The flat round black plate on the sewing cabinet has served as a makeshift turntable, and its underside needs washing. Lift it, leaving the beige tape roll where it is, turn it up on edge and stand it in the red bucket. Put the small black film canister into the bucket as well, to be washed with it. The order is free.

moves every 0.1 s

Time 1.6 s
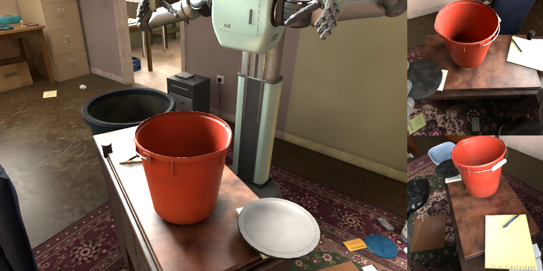C530 R456550575523549416403508478126t500425645i523574647m500574647r477574647e425574677 L577542495429563468461503592126t500576645i523426647m500426647r477426647e680535562

R501501501 L501501501
R501504501 L501504501
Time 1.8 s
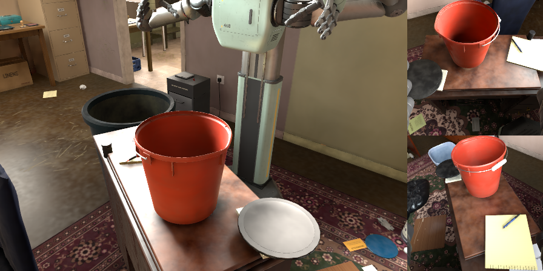C530 R456550575523549416403508478126t500425645i523574647m500574647r477574647e425574676 L578542495429563468461503592126t500576645i523426647m500426647r477426647e680535562

R500510502e499506501 L501510501e500508499
R500518502e499514501 L501518501e500517498
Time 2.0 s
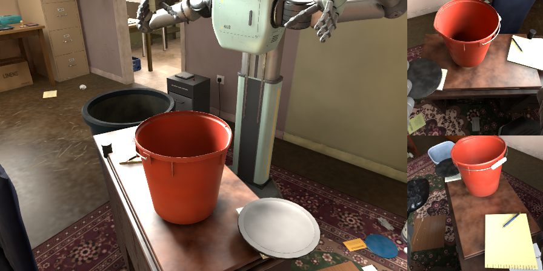C530 R456552575523549416403508478126t500425645i523574647m500574647r477574647e426576676 L578544495429563468461503592126t500576645i523426647m500426647r477426647e680537562

R501524501e500520500 L500524501e500521500
R501524501e500521500 L500525501e500520501
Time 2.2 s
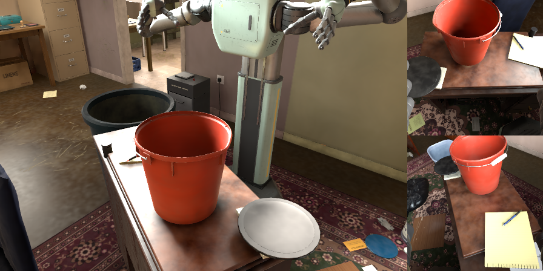C530 R456559575524549416403508477126t500425645i523574647m500574647r477574647e426582676 L577551495429563468461503592126t500576645i523426647m500426647r477426647e680542562

R500523501e499519501 L501523501e500520500
R500523501e499518501 L501522501e500521499
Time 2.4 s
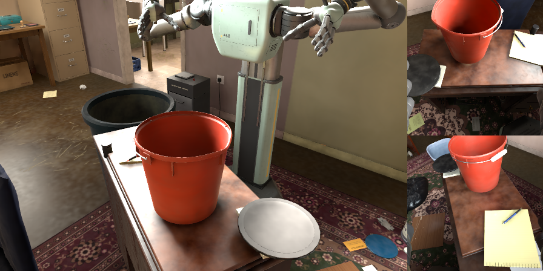C530 R456564575524549416403508477126t500425645i523574647m500574647r477574647e426587676 L578556495429563468461503592126t500576645i523426647m500426647r477426647e680547563

R501520501e498515501 L501519501e499520497
R501512501e497507502 L500512501e499514496
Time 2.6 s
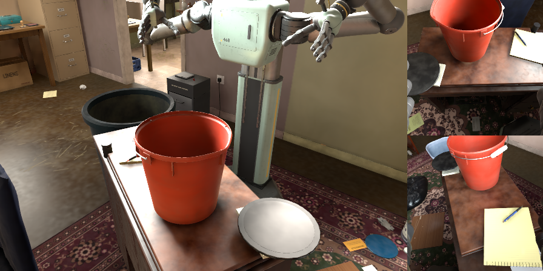C530 R456567575524549416403508478126t500425645i523574647m500574647r477574647e426591676 L578559495429563468461503592126t500576645i523426647m500426647r477426647e680551563

Le499504497
hold
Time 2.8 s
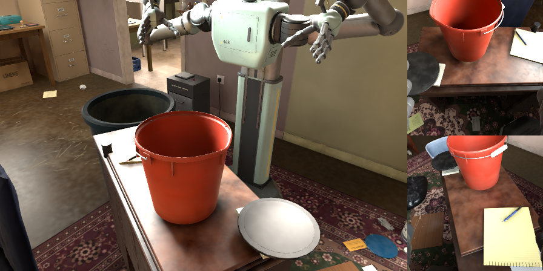C530 R456567575523549416403508478126t500425645i523574647m500574647r477574647e425592677 L577560495429563468461503592126t500576645i523426647m500426647r477426647e680553562

hold
hold
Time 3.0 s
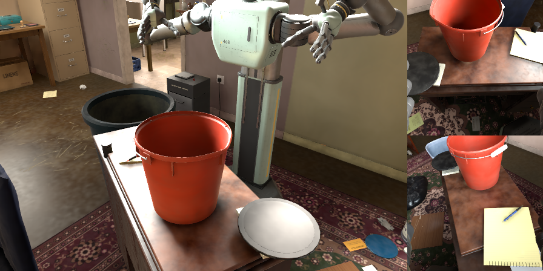C530 R456567575523549416403508478126t500425645i523574647m500574647r477574647e425591677 L577560495429563468461503592126t500576645i523426647m500426647r477426647e680553562

hold
L497502501501500502500t500497500i500503500m500503500r500503500
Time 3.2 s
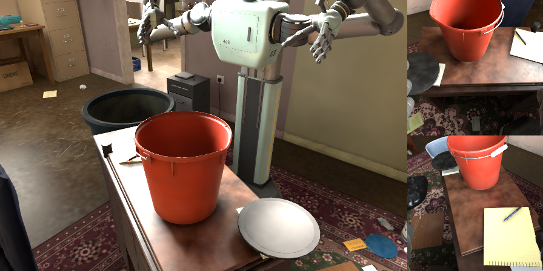C530 R456568575523549416403508478126t500425645i523574647m500574647r477574647e425592677 L577560495429563468461502592126t500576645i523426647m500426647r477426647e680553562

L491503500503501504500t500493500i500507500m500507500r500507500
L481504498505502506500t500490500i500510500m500510500r500510500
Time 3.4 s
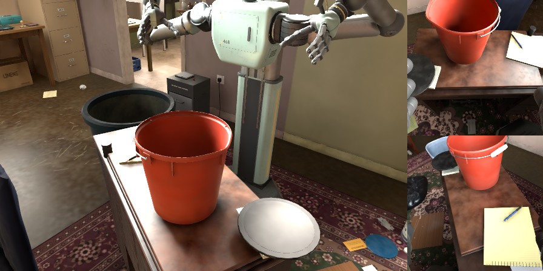C530 R456568575523549416403508478126t500425645i523574647m500574647r477574647e425592677 L575560495427561470462500592125t500573645i523429647m500429647r477429647e680553561

L472506497507502509500t500489500i500510500m500510500r500510500
R500501501 L464508497509502512500t500490500i500510500m500510500r500510500
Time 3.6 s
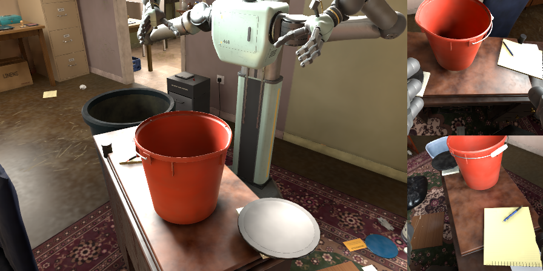C530 R456568575523549416403508478126t500425645i523574647m500574647r477574647e425592677 L569561494423558475464492593112t500566645i523436647m500436647r477436647e679555556

L459509497511503513500t500492500i500510500m500510500r500510500
L455510498511503513500t500494500i500510500m500510500r500510500
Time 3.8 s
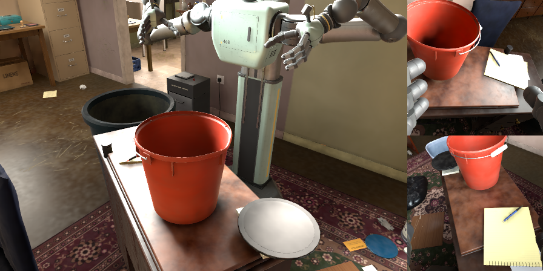C530 R456567575523549416403508478126t500425645i523574647m500574647r477574647e425592677 L557563493416551483468478592099t500560646i523444647m500444647r477444647e677556549

L453512499511503512500t500494500i500504500m500504500r500504500
L451513501511503510500t500494500i500504500m500504500r500504500
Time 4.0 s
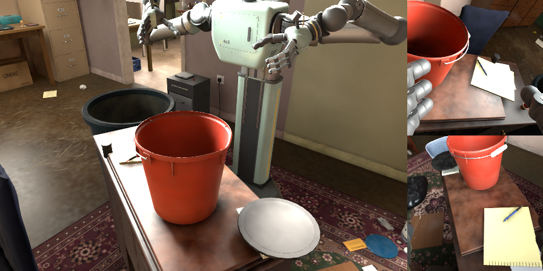C530 R456567575523549416403508478126t500425645i523574647m500574647r477574647e425592677 L546566493411545489473468591092t500557646i523447647m500447647r477447647e675557541

L449514502512503508500t500501500i500502500m500502500r500502500
L449516503511503506500t500490501i500508500m500508500r500508500
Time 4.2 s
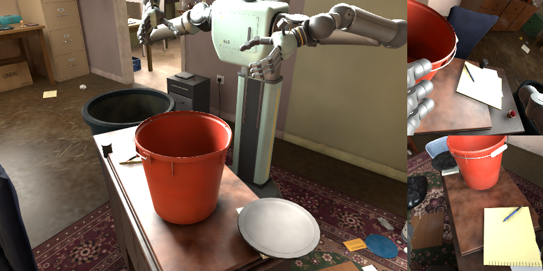C530 R456567575523549416403508478126t500425645i523574647m500574647r477574647e425592677 L535568494409541496477458588090t500556646i523448647m500448647r477448647e670558531

L450517505509503504500t500501499i500502500m500502500r500502500
L451518507508503503500t500497499
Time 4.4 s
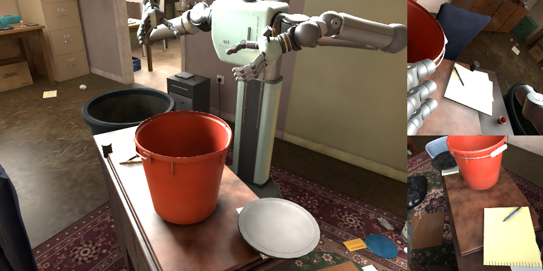C530 R456568575523549416403508478126t500425645i523574647m500574647r477574647e425592677 L526571494408539500480453586083t500553646i523452647m500452647r477452647e664559520

L452519509508503501500t500495499i500501500m500501500r500501500
L452520511507503499500t500498500i500498500m500498500r500498500
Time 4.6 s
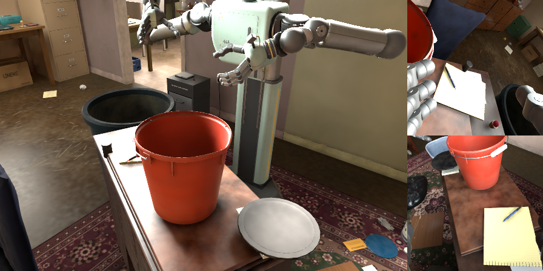C530 R456568575523549416403508478126t500425645i523574647m500574647r477574647e425592677 L513576497408538506483446583083t500552645i523451647m500451647r477451647e655562511

L452521511505503497500t500499500e453512460
L452523512504503496500e449509463
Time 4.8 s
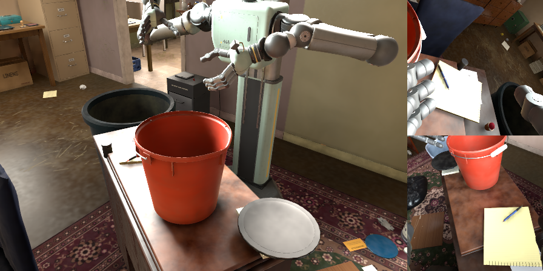C530 R456567575523549416403508478126t500425645i523574647m500574647r477574647e425592677 L505579499409539509484444581083t500551645i523450647m500450647r477450647e645565502

L454523513503502495500
L455524514502502494500
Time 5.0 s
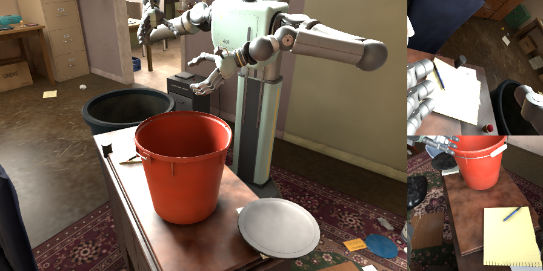C530 R456568575523549416403508478126t500425645i523574647m500574647r477574647e425592677 L492586502411543512483442580084t500551645i523450647m500450647r477450647e634567495

L456525515501502493500
L457526515500502492500
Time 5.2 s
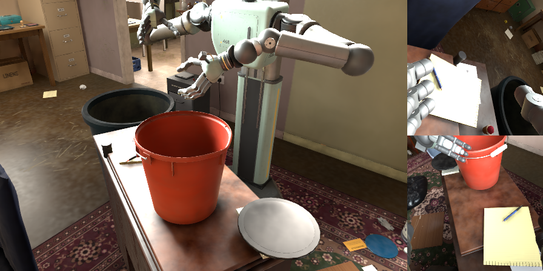C530 R456568575523549416403508478126t500425645i523574647m500574647r477574647e425592677 L482591505414548514481443580084t500551645i523450647m500450647r477450647e621569490

L457527515499502492500
L457528515497502492500
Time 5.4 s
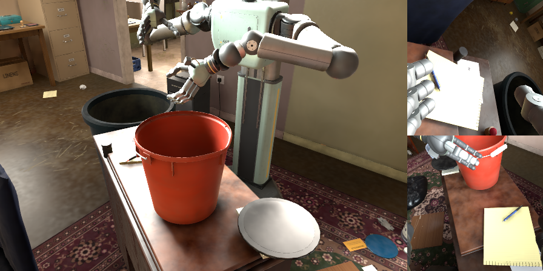C530 R456568575523549416403508478126t500425645i523574647m500574647r477574647e425592677 L472597508417554516479444580084t500551645i523450647m500450647r477450647e609570487

L459529515495501492500e443496494
L460530515494501492500e441497499
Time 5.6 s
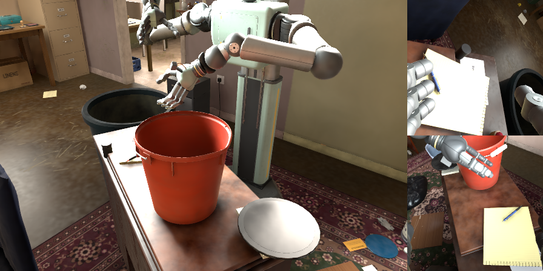C530 R456568575523549416403508478126t500425645i523574647m500574647r477574647e425592677 L463604512421559514477449583084t500551645i523450647m500450647r477450647e596570486

L460531514493501492500e442498503
L461532514492501493500
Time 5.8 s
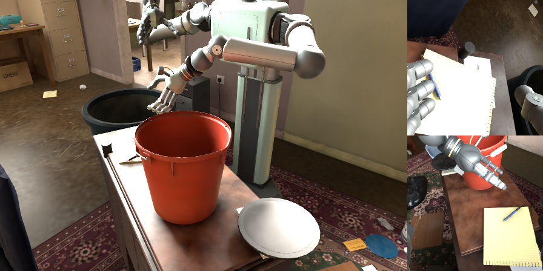C530 R455568575523549416403508478126t500425645i523574647m500574647r477574647e425591677 L453611515425564512475455586084t500551645i523450647m500450647r477450647e583570486

L462532514491500494500
L463533513489500495500
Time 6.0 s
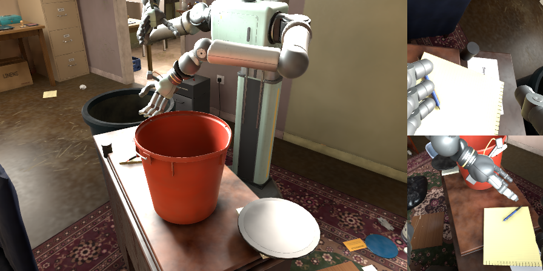C530 R455568575523549416403508478126t500425645i523574647m500574647r477574647e425592677 L447616517427568509474460588084t500551645i523450647m500450647r477450647e571571489

L463534512488500495500
L463534512487499496500
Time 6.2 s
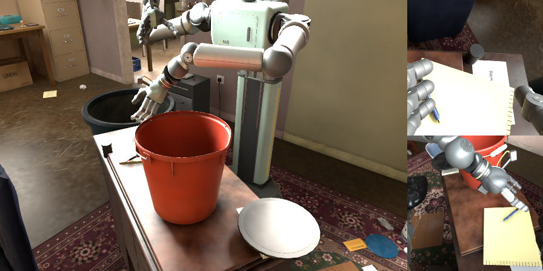C530 R455568575523549416403508478126t500425645i523574647m500574647r477574647e425592677 L436625520430572502472471592084t500551645i523450647m500450647r477450647e560572493

L463534512485499497500
L464535511484499499500
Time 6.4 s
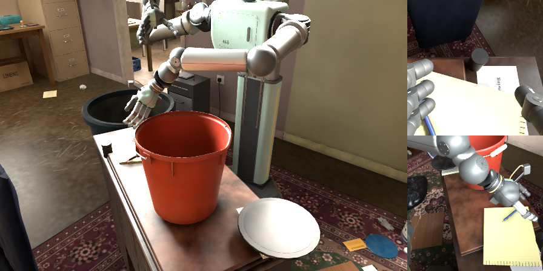C530 R455568575523549416403508478126t500425645i523574647m500574647r477574647e425592677 L429631522432573495472480594084t500551645i523450647m500450647r477450647e549573499

L466535509484499500500
L470533508484499501500
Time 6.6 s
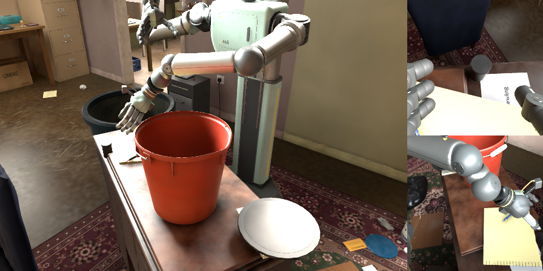C530 R455568576523549416403508478126t500425645i523574647m500574647r477574647e425591677 L421639525432572486471491595084t500551645i523450647m500450647r477450647e540575505

L474527506486500501500e468504530
L482519504490500501500e476500524
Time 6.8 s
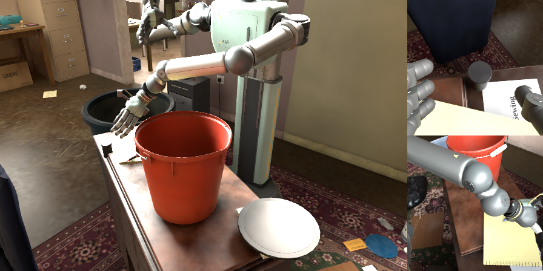C530 R455568576523549416403508478126t500425645i523574647m500574647r477574647e425591677 L414647526432570477471503596084t500551645i523450647m500450647r477450647e533576512

L490510501494499501500e485496515
L497506501
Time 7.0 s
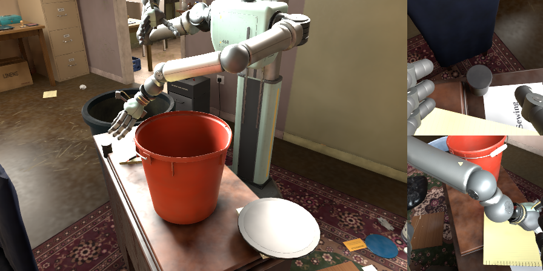C530 R455568576524549416403508478126t500425645i523574647m500574647r477574647e425591677 L412648527432569475471506595084t500551645i523450647m500450647r477450647e529576516

L500501500499500501500
hold
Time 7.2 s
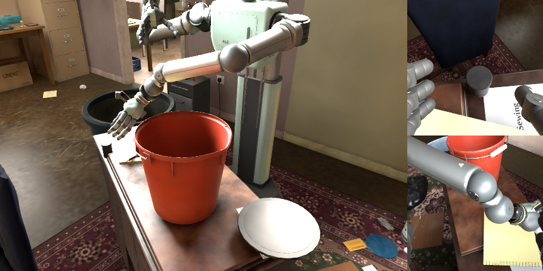C530 R455568575523549416403508478126t500425645i523574647m500574647r477574647e425591677 L412649527431568474471506595084t500551645i523450647m500450647r477450647e529576516

hold
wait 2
L502501501
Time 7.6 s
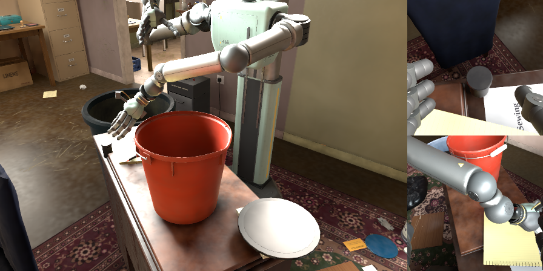C530 R455568576524549416403508478126t500425645i523574647m500574647r477574647e425591677 L412649527431568474471506595084t500551645i523450647m500450647r477450647e529576516

L503501501
hold
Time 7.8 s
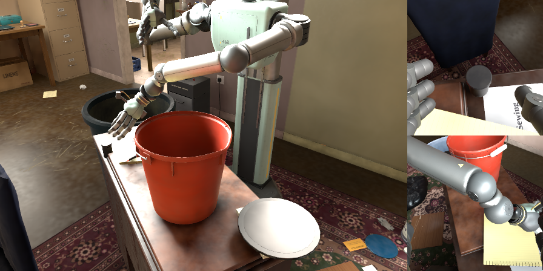C530 R455568576524549416403508478126t500425645i523574647m500574647r477574647e425591677 L412649527431568474471506595084t500551645i523450647m500450647r477450647e529576516

hold
hold
L500503499t500497500i500503500m500503500r500503500
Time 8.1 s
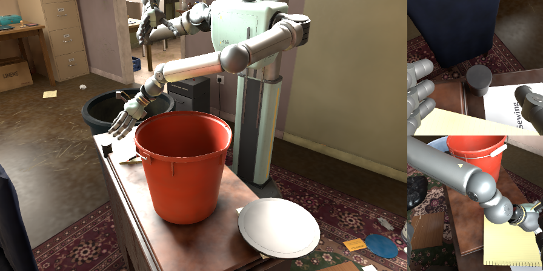C530 R455568575524549416403508477126t500425645i523574647m500574647r477574647e425591677 L412649527431568474471506595084t500551645i523450647m500450647r477450647e529576516

L497507499500501499500t500493500i500506500m500506500r500506500
L494512499500502498500t500490500i500510500m500510500r500510500
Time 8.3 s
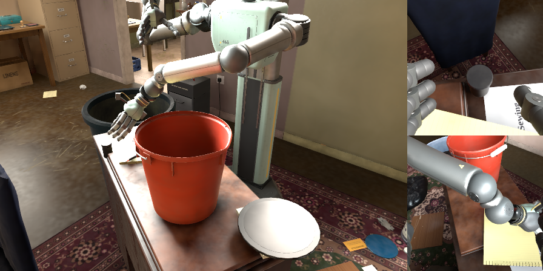C530 R456568575524549416403508478126t500425645i523574647m500574647r477574647e425591677 L411650527431568475471506596080t500549645i523452647m500452647r477452647e528577517

L491517498499503498500t500498500i500501500m500501500r500501500
L490521498499503497500t500489499i500505500m500505500r500505500
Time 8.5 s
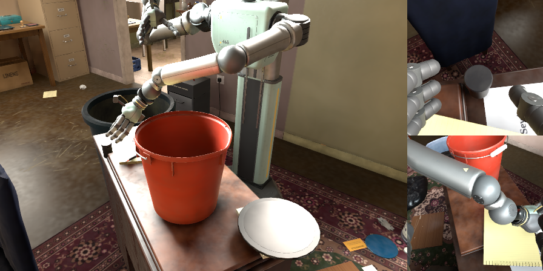C530 R455568576524549416403508478126t500425645i523574647m500574647r477574647e425591677 L409654526432569476473507596071t500545645i523456647m500456647r477456647e526578519

L489522498499504497500t500503500i500502500m500502500r500502500
L489521498499504497500t500500499i500505500m500505500r500505500e485504524
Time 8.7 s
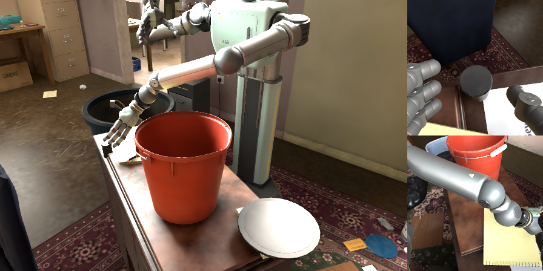C530 R455568576523549416403508478126t500425645i523574647m500574647r477574647e425591677 L406659526434571477476509597067t500542645i523457647m500457647r477457647e524581524

L490518498500503498500t500499500
L493512499500502499500t500489499i500504500m500504500r500504500
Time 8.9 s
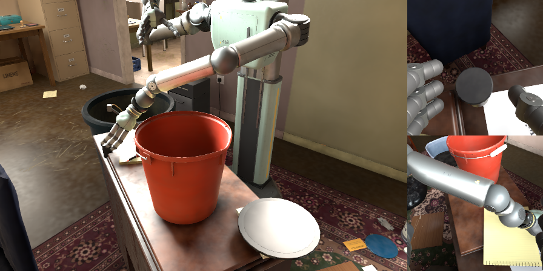C530 R455568576524549416403508478126t500425645i523574647m500574647r477574647e425591677 L404663525434572479479509597067t500544645i523460647m500460647r477460647e521582529

L497508499499501499500t500478497i500509499m500509499r500509499
Lt500499500i500501500m500501500r500501500
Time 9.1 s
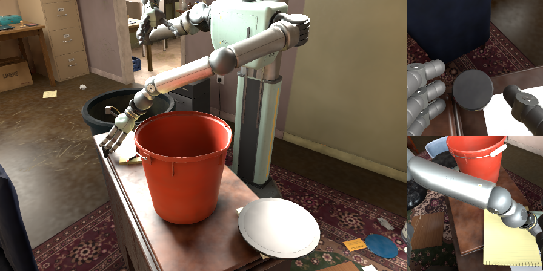C530 R455568576524549416403508478126t500425645i523574647m500574647r477574647e425591677 L403665525435573479480510597055t500535644i523462647m500462647r477462647e520583532

L501501500500500500500
Li500496500m500496500r500496500
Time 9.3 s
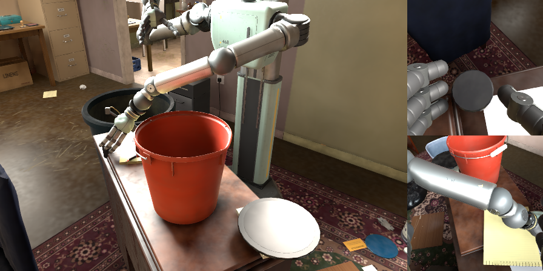C530 R455568576524549416403508478126t500425645i523574647m500574647r477574647e425591677 L403666525435573479480510597054t500535645i523463647m500463647r477463647e519583532

hold
Lt500498500i500502500m500502500r500502500
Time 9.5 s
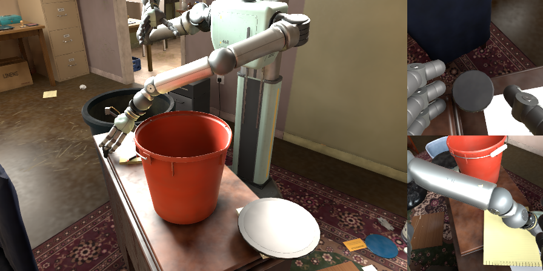C530 R455568575524549416403508478126t500425645i523574647m500574647r477574647e425591677 L403666525435573479480510597060t500539645i523461647m500461647r477461647e519583532

Lt500495500i500505500m500505500r500505500
L502501500
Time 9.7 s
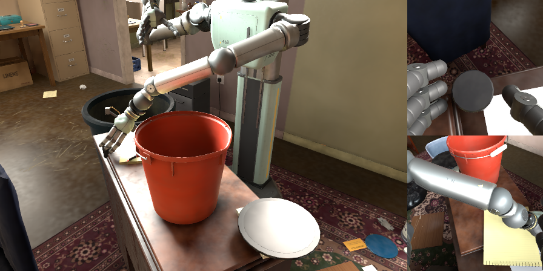C530 R455568576524549416403508478126t500425645i523574647m500574647r477574647e425591677 L403666525435573479480510597057t500538645i523463647m500463647r477463647e519583532

Lt500495500i500505500m500505500r500505500
Lt500495500i500505500m500505500r500505500
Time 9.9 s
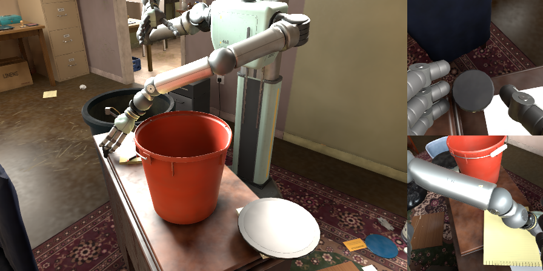C530 R455568576524549416403508478126t500425645i523574647m500574647r477574647e425591677 L403666525435573479480510597051t500535645i523466647m500466647r477466647e519584532

Lt500495500i500505500m500505500r500505500
Lt500495500i500505500m500505500r500505500
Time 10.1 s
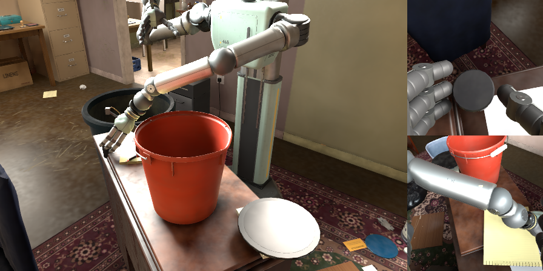C530 R455568576524549416403508478126t500425645i523574647m500574647r477574647e425591677 L403666525435573479480510597046t500532645i523469647m500469647r477468647e519583532

Lt500495500i500505500m500505500r500505500
Lt500495500i500505500m500505500r500505500
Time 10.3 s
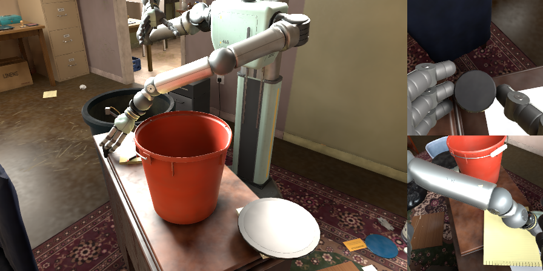C530 R455568576524549416403508477126t500425645i523574647m500574647r477574647e425591677 L403666525435573479480510597040t500530645i523472647m500472647r477469647e519583532

Lt500498500i500505500m500505500r500505500
L501501501t500501500i500505500m500500499r500506500
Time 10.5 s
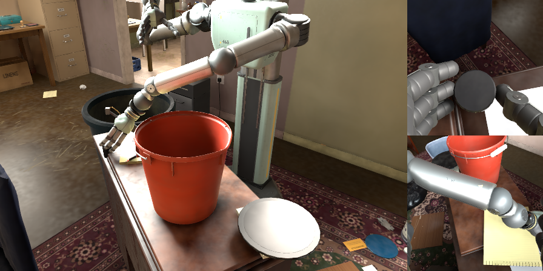C530 R455568576524549416403508477126t500425645i523574647m500574647r477574647e425591677 L403666525435573479480510597039t500529645i523475647m500472647r477471647e519583532

Lt500501500i500505500
L501501501i500505500r500506500
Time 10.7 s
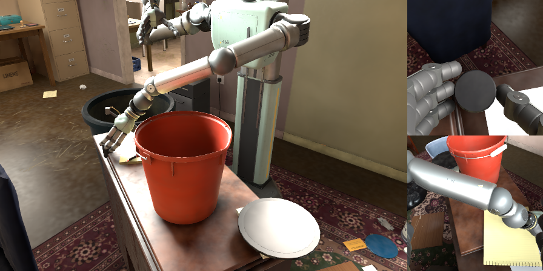C530 R456568576524549416403508478126t500425645i523574647m500574647r477574647e425591677 L403666525435573479480510597041t500530645i523477647m500472647r477472647e519583532

Li500505500r500506500
Li500505500r500507500
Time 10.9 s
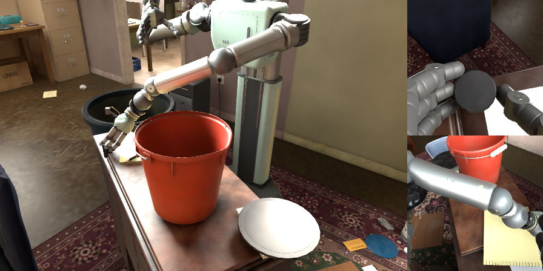C530 R455568576524549416403508478126t500425645i523574647m500574647r477574647e425591677 L403666525435573479480510597041t500530645i523481647m500471646r477476647e519583532

Li500505500m500499501r500507500
Li500505500r500507500
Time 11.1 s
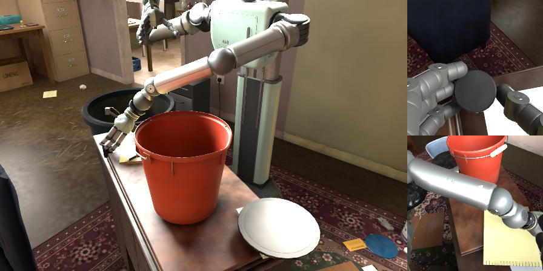C530 R455568576524549416403508478126t500425645i523574647m500574647r477574647e425591677 L403666525435573479480510597042t500530645i523484647m500471647r477480647e519584532

Li500505500r500507500
Li500505500r500507500
